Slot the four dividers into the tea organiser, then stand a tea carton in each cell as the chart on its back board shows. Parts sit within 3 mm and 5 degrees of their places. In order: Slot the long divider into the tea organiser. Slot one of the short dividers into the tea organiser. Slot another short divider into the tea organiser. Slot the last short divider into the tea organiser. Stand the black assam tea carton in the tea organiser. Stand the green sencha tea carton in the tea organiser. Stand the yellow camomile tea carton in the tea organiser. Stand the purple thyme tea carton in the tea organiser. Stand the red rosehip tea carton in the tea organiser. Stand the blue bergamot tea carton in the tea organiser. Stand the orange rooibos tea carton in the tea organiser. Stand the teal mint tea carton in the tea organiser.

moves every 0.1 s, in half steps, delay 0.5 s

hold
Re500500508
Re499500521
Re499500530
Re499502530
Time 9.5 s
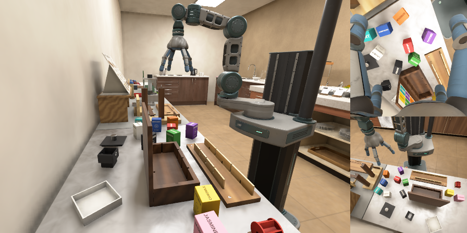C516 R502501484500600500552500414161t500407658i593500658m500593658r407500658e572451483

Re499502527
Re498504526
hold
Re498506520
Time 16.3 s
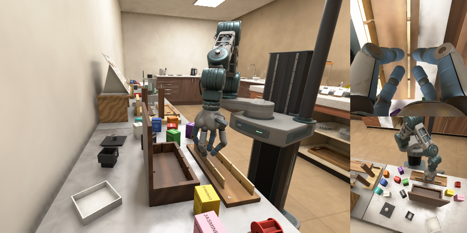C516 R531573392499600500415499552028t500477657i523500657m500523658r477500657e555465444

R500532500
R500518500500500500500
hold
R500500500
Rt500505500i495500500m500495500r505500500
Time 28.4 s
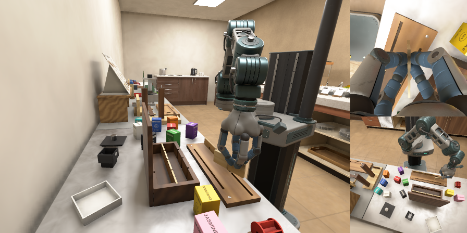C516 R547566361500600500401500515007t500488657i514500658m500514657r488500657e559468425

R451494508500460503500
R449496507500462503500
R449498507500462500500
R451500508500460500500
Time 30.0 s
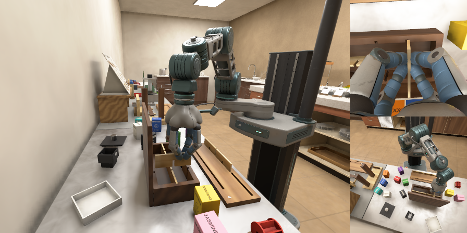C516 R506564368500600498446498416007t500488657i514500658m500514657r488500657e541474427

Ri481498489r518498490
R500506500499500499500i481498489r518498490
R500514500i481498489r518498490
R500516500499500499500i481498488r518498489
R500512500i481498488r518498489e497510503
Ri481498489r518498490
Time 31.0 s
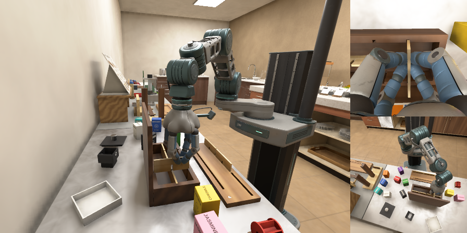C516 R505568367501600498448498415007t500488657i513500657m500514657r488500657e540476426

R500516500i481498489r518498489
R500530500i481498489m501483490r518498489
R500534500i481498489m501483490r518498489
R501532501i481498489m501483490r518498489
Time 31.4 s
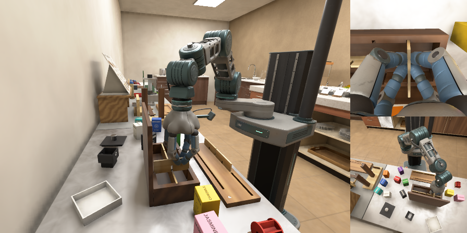C516 R505568368501600497448498415007t500488657i514500657m500514657r488500657e540477426

R500528500i481498489m501484491r518498490
R500526500i481497489m501484491r518497490
Ri481497489m501484491r518497490
R500504500i481497489r518497489
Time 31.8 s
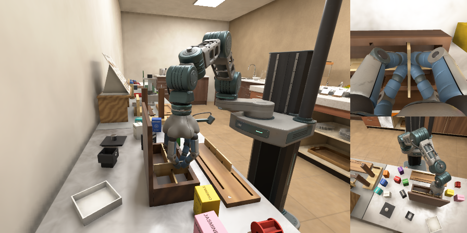C516 R505573368501600498448498415007t500488657i513500657m500514657r488500657e539478426

Ri481497489r518497489
Ri481497489r518497489
Rt500508496i485498492m501488493r514498493
Rt500503499i495499498m500496498r505499498
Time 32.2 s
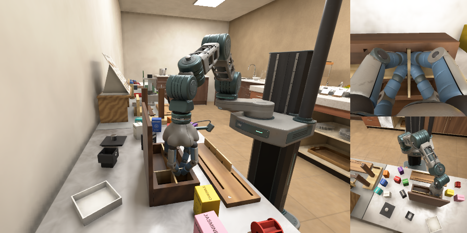C516 R505578368501600498448498415007t500488657i513500657m500514657r488500657e538480424

Rt500499500i501500500m500501500r499500500
Rt500497500i503500500m500503500r497500500
Rt500495500i505500500m500505500r495500500
Rt500493500i506500500m500506500r493500500
Rt500493500i507500500m500507500r493500499
Rt500492501i507500500m500508501r492500500
Rt500492502i508500501m500509502r492500501
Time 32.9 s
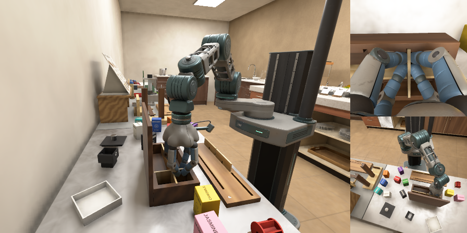C516 R505578368501600497448498415010t500487658i515500658m500515657r487500658e538481424

Rt500492503m500509503r491500503
R501498501t500496501i502500500m500503501r497500501
R501482501500502500500t500502499i494500498m500495498r505500498
R506464503500506500500t500507497i486500495m500488495r512500495
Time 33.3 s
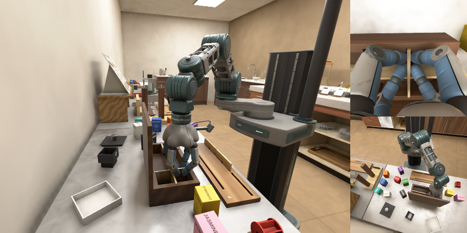C516 R505578368501600497448498415015t500483656i517500656m500517655r483500656e538481424

R516460507500518500500t500509496i485500493m500485493r514500493
R527472512500530500500i490500495m500490495r510500495
R533484515501538499500t500501500i498500499m500497499r502500499
R537490516501540499500t500494503i507500503m500506503r493500503
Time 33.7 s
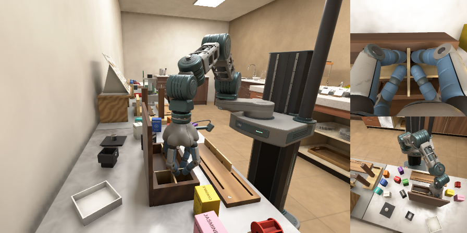C516 R505578368501600497448498415019t500481656i520500655m500519655r481500655e538480424

R539494518501538499500t500490504i512500505m500511505r488500505
R540496519501538499500t500491503i512500504m500511504r488500505e522488521
R539496518501538499500t500494502i508500503
R539498518500538500500
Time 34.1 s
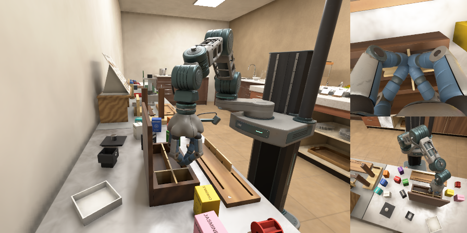C516 R509571369500600497435498424005t500487653i510500652m500511652r490500652e541476427

R540500516500536500500
R540500516501536499500
R539500518501538499500
R540500516501538499500
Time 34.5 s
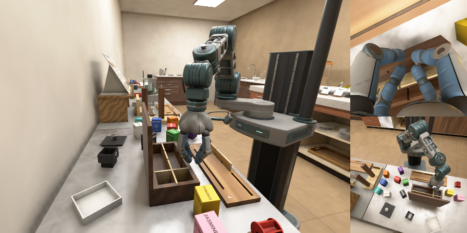C516 R517570373500600498416499446024t500478657i521500656m500521657r479500657e546472431

R539502518501538499500
R539502518500538500500
R537502519500538500500
R539502520501538499500
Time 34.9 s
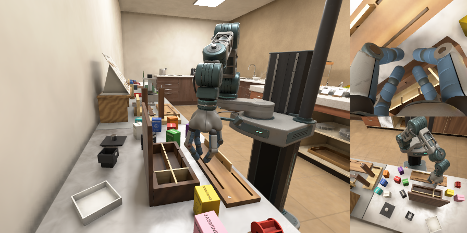C516 R526569376500600498404499470028t500476658i523500657m500523657r477500657e551469434

R539502520501538499500
R539504520501538499500
R537502522500538500500
R536502520500538500500
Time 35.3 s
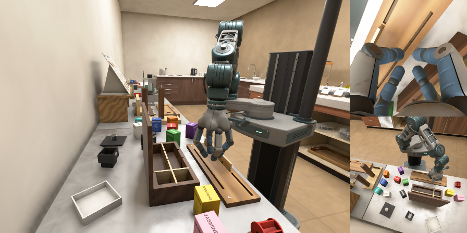C516 R534570380499600499400499498028t500476658i523500657m500523657r477500657e555466437

R534504519501536499500
R531504516501532499500e516500515
R521504512501522499500
R511502508500512500500
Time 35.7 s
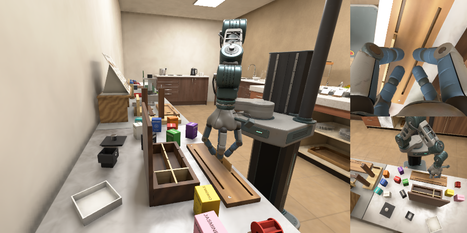C516 R542570384500600499403500526028t500476658i523500657m500523657r477500657e559463441

hold
R500502500
hold
hold
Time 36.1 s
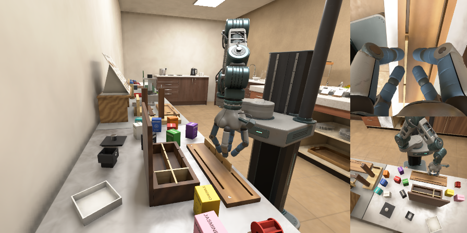C516 R549571388500600500413500549028t500476658i523500657m500523657r477500657e562462444

R500520497
R498540496
R498546496
R499536499499500499500
R500520500
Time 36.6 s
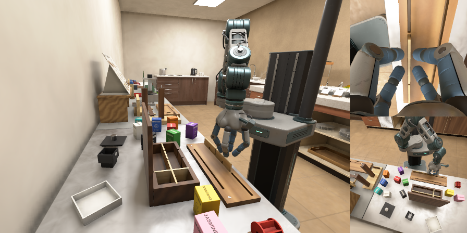C516 R550572389500600500415500552028t500476658i523500657m500523657r477500657e563462445

hold
hold
Rt500505500i495500500m500495500r505500500
hold
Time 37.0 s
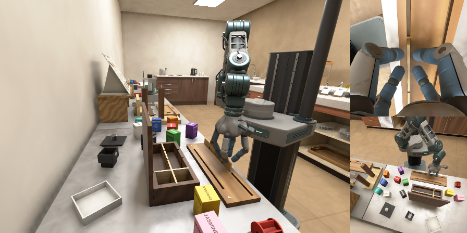C516 R550578388500600500414500552028t500476658i523500657m500523657r477500657e562465441

Rt500506500i495500500r505500500
Rt500506500i495500500m500495500r505500500
Rt500505500i495500500m500495500r505500500
Rt500506500i495500500m500495500r505500500
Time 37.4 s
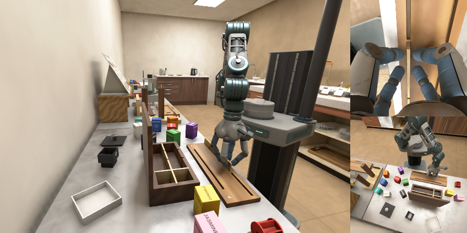C516 R550581388500600499414501552028t500477658i523500657m500523657r477500658e562466439

Rt500501500i499500500m500495500r505500500
Rt500503498i496500498m500496498r504500498
Rt500507495i489500494m500490494r510500494
Rt500512493i482500490m500484490r516500490
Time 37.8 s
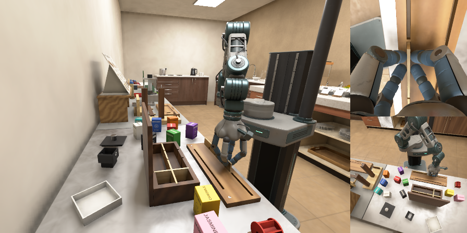C516 R550581388500600499414501552014t500484658i517500658m500517657r483500658e562466439

Rt500512494i481500490m500482490r517500490
Ri482500490
Rm500484491
hold
hold
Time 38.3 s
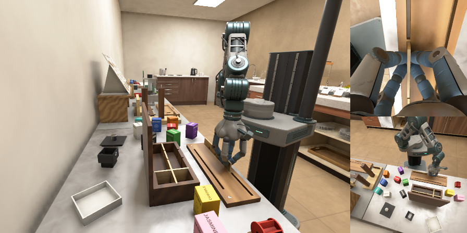C516 R550581388500600499414501552009t500486657i515500658m500515657r486500658e562466439

R500476500500496500500
R497454500500492500500
R492448500500480500500
R484456499500468500500
R474462495500460500500
R466468495500460500500
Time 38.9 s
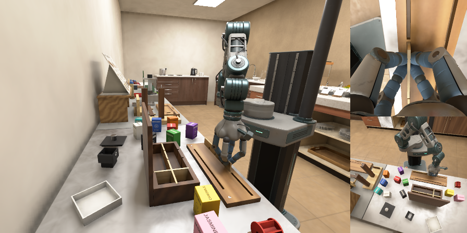C516 R550580388500600500414501552007t500488657i514500657m500513657r487500657e562466439

R462474497503460500500
R457478495500460500500
R456482494500460500500
R455484495500462500500
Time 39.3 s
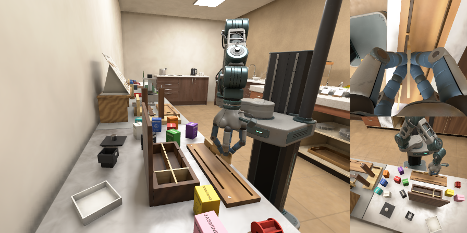C516 R547570388500600499407501536007t500488657i514500657m500513657r487500657e562462444

R455488495500460500500
R453490497500460500500
R452492495499460501500
R452496495499460501500
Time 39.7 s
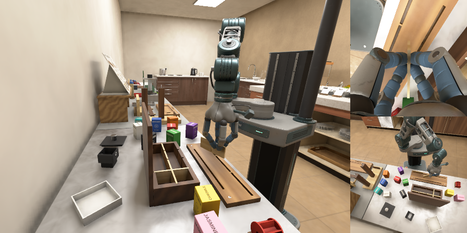C516 R539565387501600499400501507007t500488657i514500657m500513657r487500657e559461445

R453498497500460500500
R452498495500462500500e479518493
R452500495501462501500
R453504497500460503500
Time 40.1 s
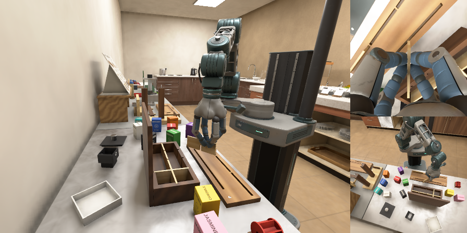C516 R529562386501600499403501478007t500488657i514500657m500513657r487500657e555462444

R453506494499460501500
R452506495500460500500
R452506495500460500500
R456510494499462501500t500510495m501483491
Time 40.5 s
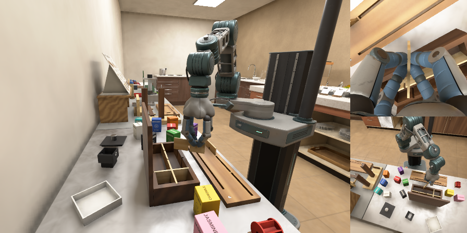C516 R519562385501600499413501451007t500488657i514500657m500513657r487500657e550464443

R462512494499468501500
R470512496499474501500
R483510498500484500500
R496506499
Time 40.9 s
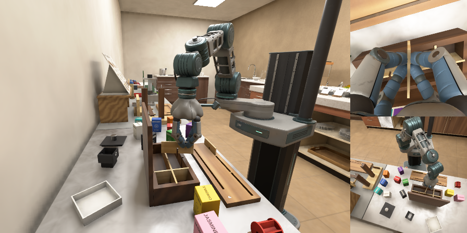C516 R509563384501600500431501427007t500488657i514500657m500513657r487500657e545468440

R500504500m501483490
hold
hold
hold
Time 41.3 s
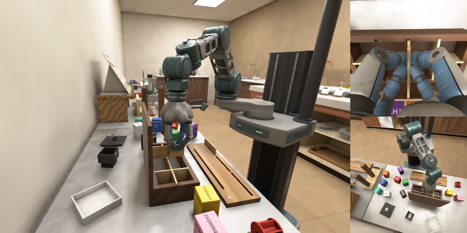C516 R501565383501600499449500414007t500487657i514500657m500513657r487500657e541471437

R501504501
R501510501m501483490
R501514501m501483490
R501512501m501483490
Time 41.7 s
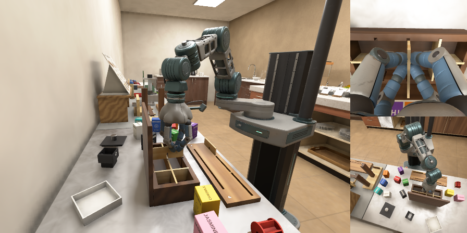C516 R501566383501600500450500414007t500487657i514500657m500513657r487500657e540472437

Rm501483490
R500502500m501483490
Rm501483490
Rm501483490
R500502500m501483490
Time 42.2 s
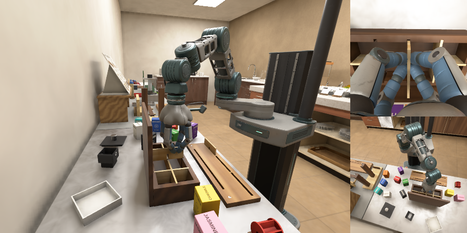C516 R501568383501600500450500414007t500487657i514500657m500513657r487500657e540472436

R500516500m501483490
R500530500m501483490
R500534500m502483490
R500530500m502483490
R501528501m502483490
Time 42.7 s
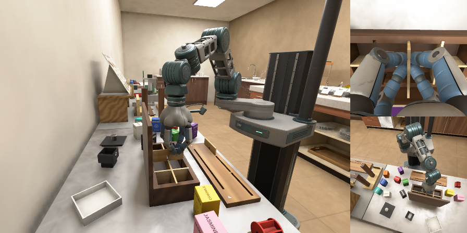C516 R501569384501600500450500414007t500487657i514500657m500513657r487500657e540473436

R500524500499500501500m502483490
R500516500m502483490
Rm502483490
Rm502483490
